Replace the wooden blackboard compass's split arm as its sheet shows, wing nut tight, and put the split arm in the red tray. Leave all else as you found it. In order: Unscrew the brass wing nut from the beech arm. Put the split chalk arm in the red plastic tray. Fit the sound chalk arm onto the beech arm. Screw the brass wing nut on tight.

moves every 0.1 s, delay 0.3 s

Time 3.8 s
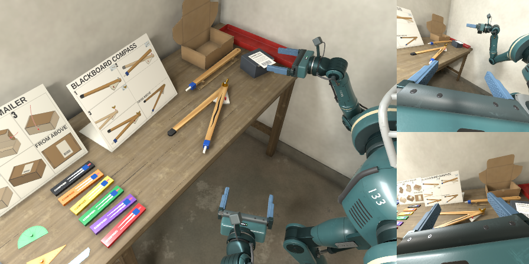C547 R568669498412513546546499589110e656725476 L537692371523510597597495477110e569734280

hold
R500498500 L500498500
R500494500e500494500 L500494500e500494500
R500488500e500488499 L500488500e501487500
R500482500e500482499 L500482500e501481500
R500477500e500477501 L500477500e499478500
R500473500e499473504 L500473500e497476500
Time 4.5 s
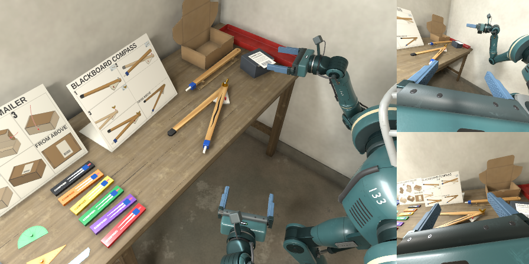C547 R568667498412513546546499589110e656724476 L536690371523510597597495477110e569733280

R500475500e499476503 L500475500e498477500
R500477500e499478501 L500477500e499479500
R500478500e500479500 L500478500e500479500
R500478500e500479500 L500479500e500479500
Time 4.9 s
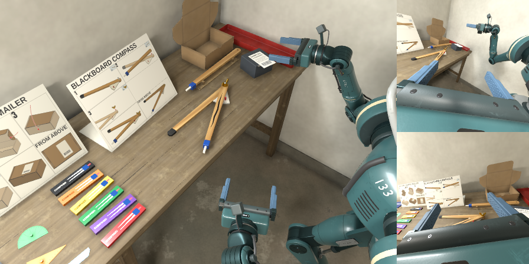C547 R568657498412513546546499589110e656714477 L537679371523510597597495477110e568724280

R500481500e501481499 L500481500e501480500
R500481500e501481499 L500481500e501480500
R500479500e500479500 L500478500e500479500
R500479500e500479500 L500479500e500479500
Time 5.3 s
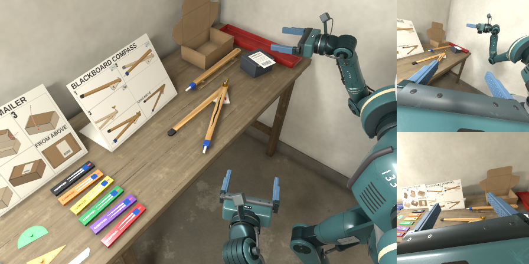C547 R568647498412513546546499589110e656705477 L537670371523510597597495477110e568714280

R500479500e500479500 L500479500e500479500
R500480500e500480500 L500480500e501480500
R500480500e500480500 L500480500e500480500
R500480500e500480500 L500480500e500480500
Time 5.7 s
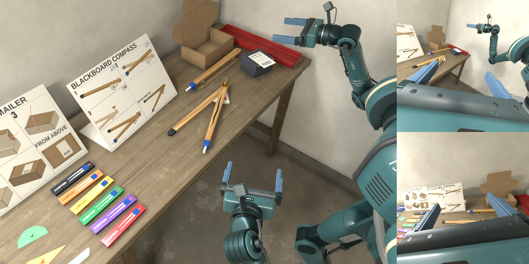C547 R568638498412513546546499589110e656696477 L537661371523510597597495477110e568705280

R500482500e501482498 L500483500e502481500
R500487500e502487494 L500488500e504484499
Re502494495 L500494500
R500499500
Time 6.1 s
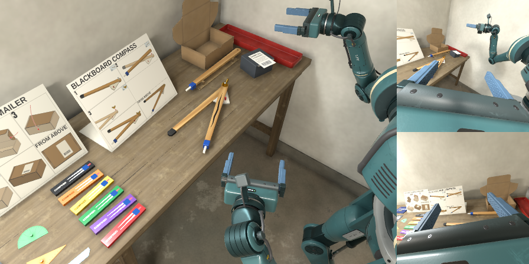C547 R568630498412513546546499589110e656687477 L537652371523510597597495477110e568696280

hold
hold
hold
R499501498500499499460 L500502499499500500460
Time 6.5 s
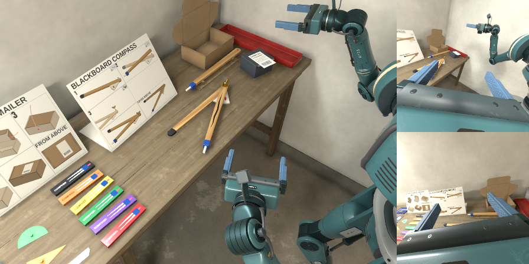C547 R568627498412513546546499589110e657684476 L536650371523510597597495477110e569692280

R497504495499497498460 L499507497497499501460
R495508490499495497460 L497513495495499501460
R493512485498493495460 L496519492492499502460
R489516479498490493463 L494527489489498503460
R487520474498488491500 L493533487487497503467
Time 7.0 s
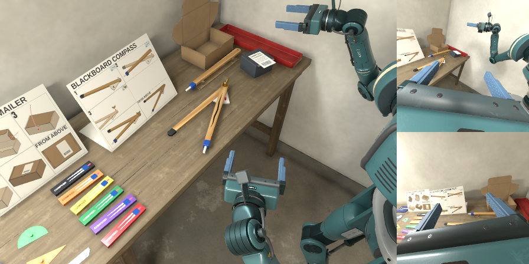C547 R567628497411515544544499590100e657683476 L536651370522512597597495478101e570692279

R486522472498487490500 L492537485485497503500
R486523471498486489500 L492539483484497504500
R486524470499485489500 L492541482483497504500
R487523470500485489500 L492540482483497503500
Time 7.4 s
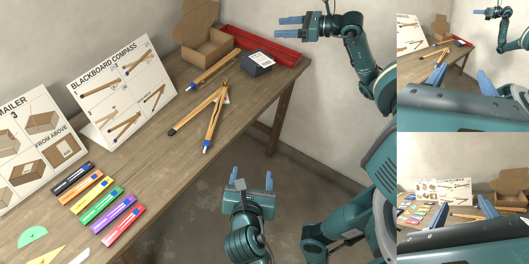C547 R563635488408525531531497595064e657682477 L534663366519527594598495482065e571690273

R486523470501485489500 L491540482483497503500e503495490
R486523470501485489500 L491540482483497503500
R487523471501486489500 L492540482483496503500
R487523470502486489500e494473516 L491540481483496503500
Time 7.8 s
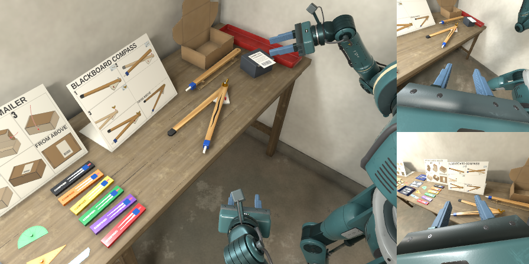C547 R558644477409538513513495599054e658678480 L531678359514547587599496487050e573686266

R488523470503485490500e494467517 L491539481483497502500
R488523471504485490500e490465517 L492538482483497502500
R488523472504486490500e482472514 L492536483484497502500
R488522473505486490500e472489508 L493532483485497502500
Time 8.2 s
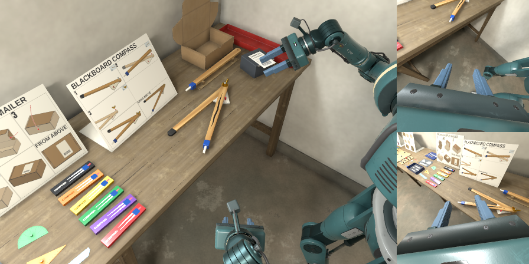C547 R551656462417555493487493599054e655668486 L527698350506571571600498493050e574684262

R488522472505485491500e463508500 L494527486488497501500
R487522471506485491500 L496521489491498501500
R488523472507486491500 L497514493493499501500
R489522472507485492500 L498508496496499500500
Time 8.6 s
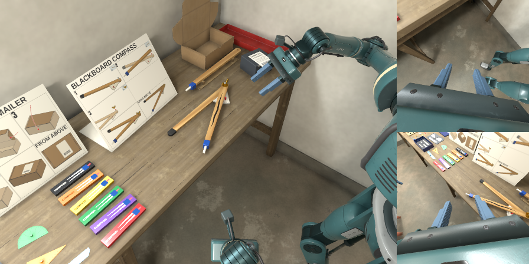C547 R546666450429568481465490593054e647658491 L523713343501585552600499498050e574684262

R489522472507485492500 L500504499
R488522473508486493500 L500501499499500500500
R488523473509486493500
R488523474509486494500
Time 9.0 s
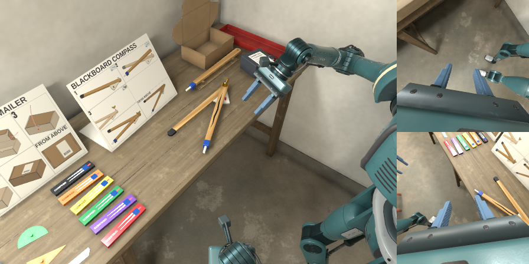C547 R541676437444579474444487582054e629666488 L522720339500590543600500501050e573684262

R488521474509486494500
R488522474510485495500
R488522475510486496500
R487521475510486496500
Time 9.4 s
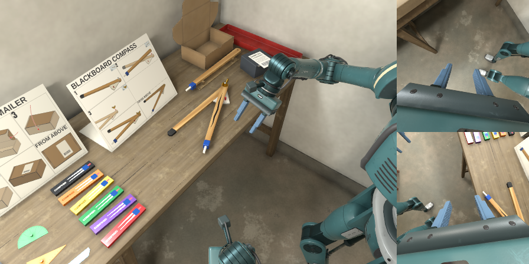C547 R536686426458587474426484566054e613671480 L522721339500591542600500501050e573684262

R487521475510486497500
R487522475510486498500
R487522475511486498500
R487520475511486499500
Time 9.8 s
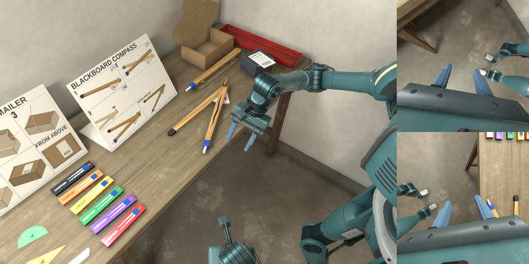C547 R531696414470593480413481545054e600672471 L522720339500591542600500501050e573684262

R487519477510486500500
R487519478510487500500
R489515482508490500500
R492512485506492501500
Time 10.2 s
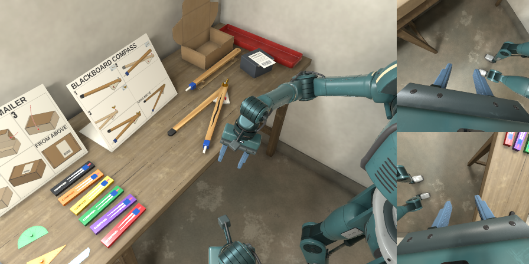C547 R525705403476596490405478522054e589672461 L522721339500591542600500501050e573684262

R495508490504494501500
R497505494502496500500
R498502498501499500500
hold
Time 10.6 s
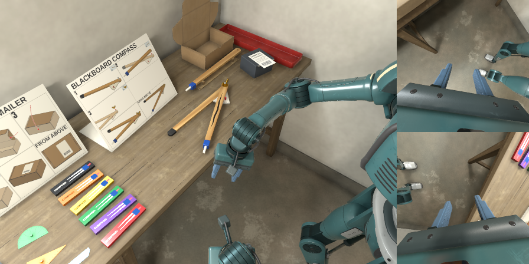C547 R520712395476597499403476503054e582672452 L522721339500591542600500501050e573684262

hold
hold
B505497494
B513492484
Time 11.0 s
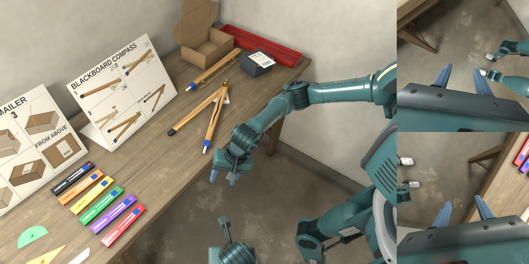C547 R519714394476597500403476499054e581671450 L522720339500591542600500501050e573684262

B522486472
B530480461
B537474451
B543469442
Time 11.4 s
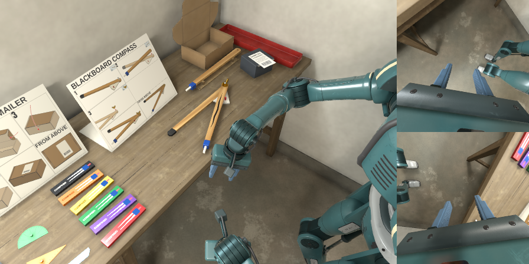C547 R519713398476597501403476501054e581671453 L520720343500591542600500499050e569684266

L500500502500500500500 B547466436
L500500501 B551464432
B553461428
B554460427
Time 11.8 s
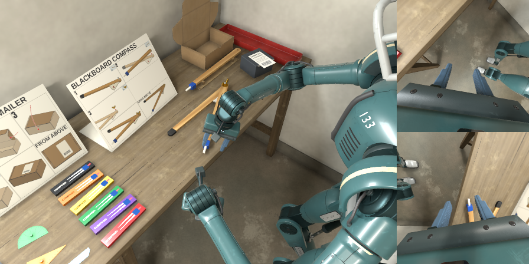C547 R513713435477597505405476518054e583672475 L504721381508591541598500482050e545684291

B553461428
B551463430
B549465434
B544469441
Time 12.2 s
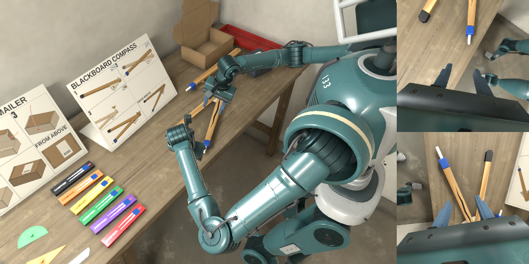C547 R513714477478597509410476536054e592672507 L495721426516591539593500463050e515684335

B538473449
B531478458
B524484468
B515491480
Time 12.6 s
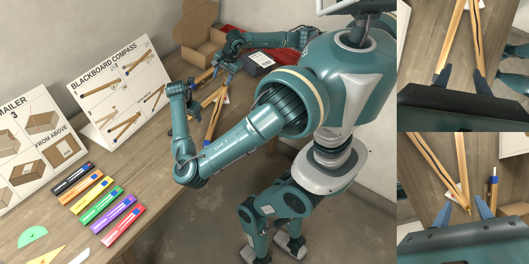C547 R525714525480597513420476555054e606672534 L496721479524591535583500444050e496684381

B506496491
hold
hold
hold
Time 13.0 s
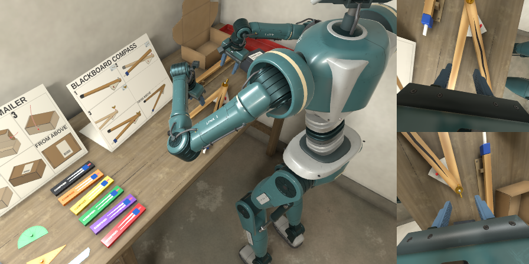C547 R532714542481597515425476561054e615672546 L499721499526591532578500437050e491684406

hold
hold
hold
R500503500499500499500 L500504501
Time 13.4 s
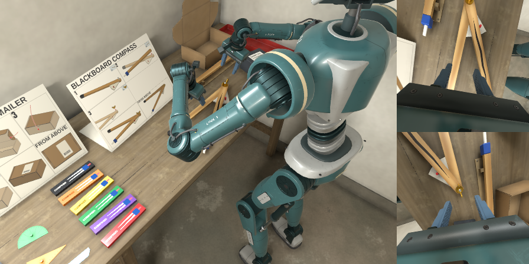C547 R532714542482597515425476561054e615672546 L499720498526591533578500437050e491684406

R499508501498500497500 L499508503
R498516502495500495500 L498515506
R497522503493500493500 L497522508
R497528503492500492500 L498528510
R497531503492500491500 L498530511
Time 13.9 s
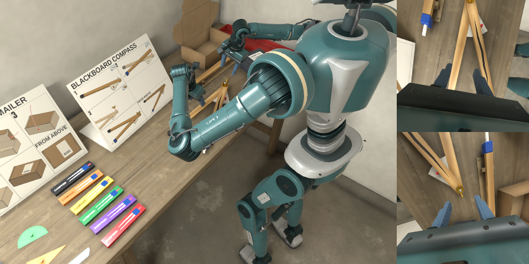C547 R532715542484598514424479561054e615672546 L499722499526591533578500437050e491684407

R498530502494500493500 L501528511
R498526501496500496460 L503523509500500500460
R500519500498500499460 L503515505500500500460
R500512500500500500460 L503509503500500500460
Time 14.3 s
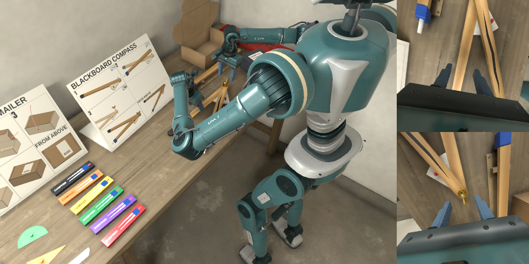C547 R530728544497600501422497563054e608673542 L498735504527591533578500437050e494688410

R500506500501500500460 L502504502500500501462
R500502500
L500501500
hold
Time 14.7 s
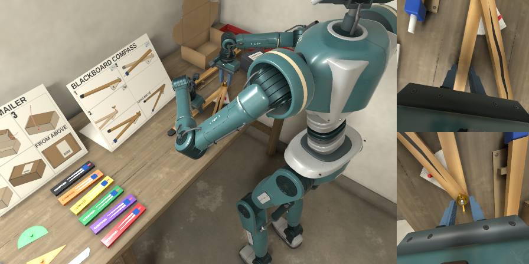C547 R530736544499600499422500563027e605674539 L499741506527591533578500437027e496690413

L500503500
L500505500
L500507500
L500509500
L500509500500500500500
hold
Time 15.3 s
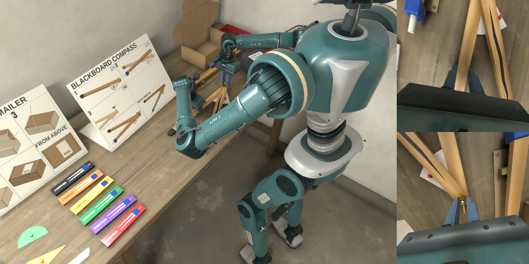C547 R530736544499600500422500563017e605675539 L499741506526591533578500437026e496690414

hold
R500500501500485500500
R500500501500469500500
R500500501500458500500
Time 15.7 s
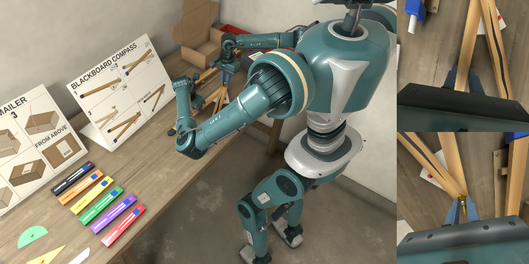C547 R530736544499600500422500563017e605675539 L499741506527590533578500437026e496690413

R500500501500455500500e500496503
R500500501500462500500
R500500500500475500531
R500500500500488500500
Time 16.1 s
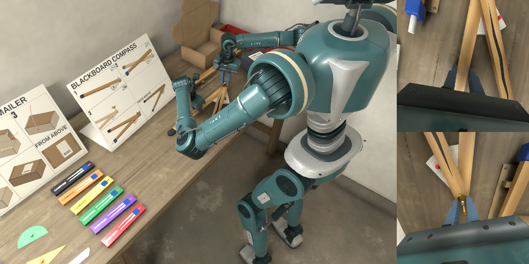C547 R530736544499600500404499530017e605673540 L499741506527590533578500437026e496690413

hold
hold
hold
hold
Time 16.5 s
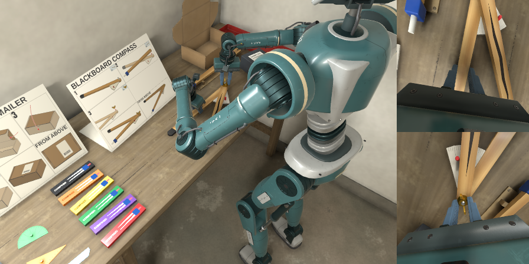C547 R530736543499600500400499490027e605672541 L499741506527590533578500437026e496690413

R500500502
R503499502
R506499500
R505500493499502500500
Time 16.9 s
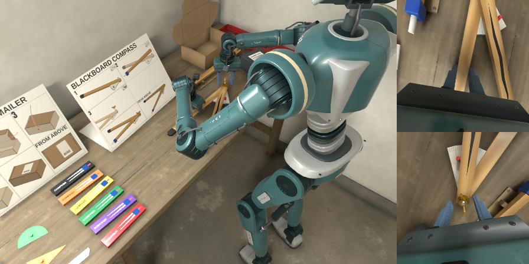C547 R530736543499600500401499490048e605672541 L499741506527590533578500437026e496690413

R503500486499505500500
R510501483500507499500
R519501486500507499500
R524501497500507500500
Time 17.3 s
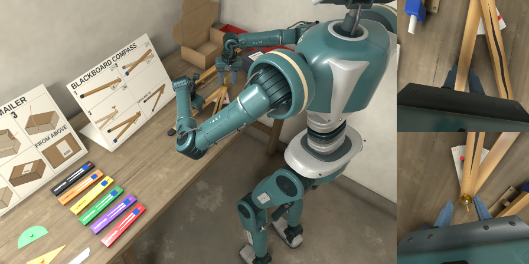C547 R532735543499600499400499491048e607672542 L499741506527590534578500437026e496690413

R524501509500507500500
R517501518499507499500
R506501524499508499500
R494500525500508499500
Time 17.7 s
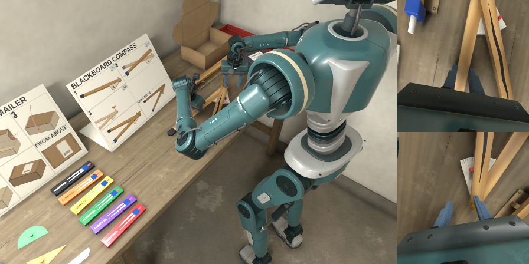C547 R539735537499600500400499501049e614674544 L499741506527590534578500437026e496690413

R486500522500507500500
R477500511500506500500
R473500500500507500500
R476500486500507500500
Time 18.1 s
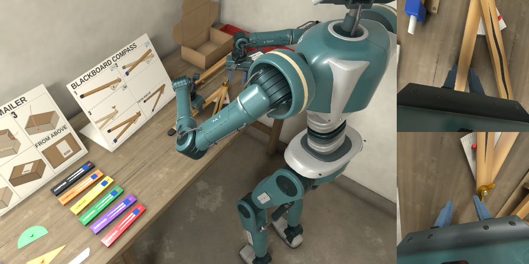C547 R543735546500600499401500513048e618673546 L499741506527590534578500437026e496690413

R485500477501507500500
R493501471501507501500e497510492
R501501470500507501500
R513501477499507500500
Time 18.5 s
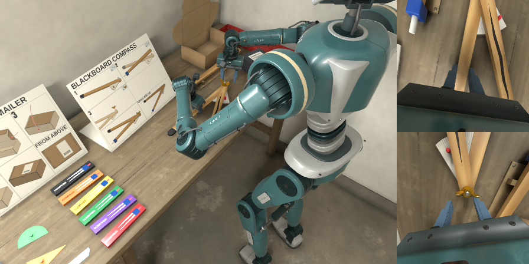C547 R533735547500600499403500523047e608672543 L499741506527590534578501437026e496690413

R524501489499507499500
R525501502499507500500
R520501515499507500500
R513501523500507499500
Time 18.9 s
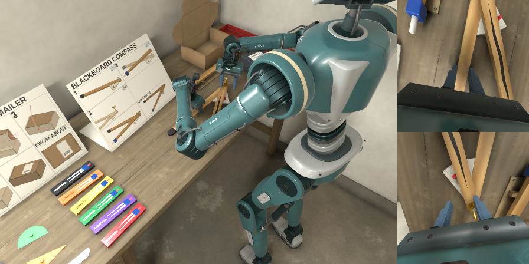C547 R534735535499600500406499533049e609676541 L499741506527590534578501437026e496690413

R506501526500507499500
R493500525500507499500
R480500518500507500500
R474500504500507500500
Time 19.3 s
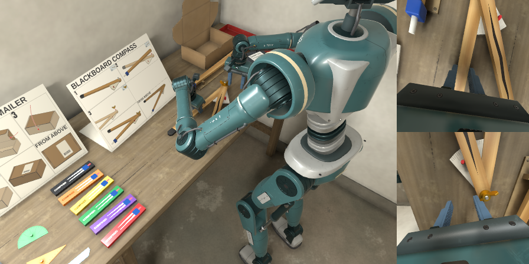C547 R543735539499600499410499543048e618677544 L499741506527590534578501437026e496690413

R474500491500507500500
R477500482500507500500
R483500476500507500500
R495500472500506501500e498509492
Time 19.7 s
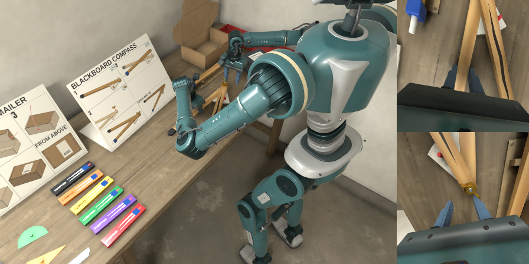C547 R537735546499600499415500552047e612675543 L499741506527590534578501437026e496690413

R508501474500506501500e511513497
R519501485500507500500
R524501495500507499500
R524501507500507499500
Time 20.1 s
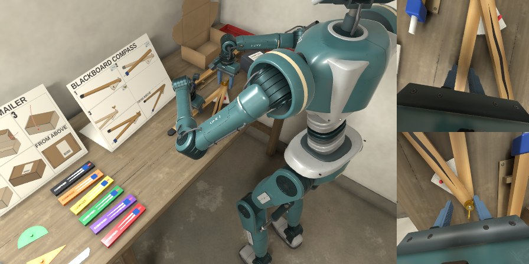C547 R530734537499600499421500561048e606676538 L499741506527590534578501437026e496690413

R519501516499507500500
R509501523499507500500
R498501526500507499500
R485500522500508499500
